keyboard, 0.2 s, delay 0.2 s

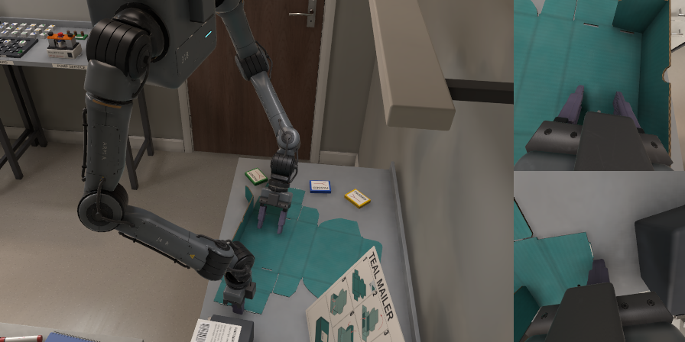R -46 1157 788, 0 100 -1, -31 -1 -95, 0. L 48 1148 1089, -19 82 -55, -94 0 33, 56. Base. Camera 1169, 0 64 77, 100 0 0

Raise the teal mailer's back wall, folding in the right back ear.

R> d1 r12 w3
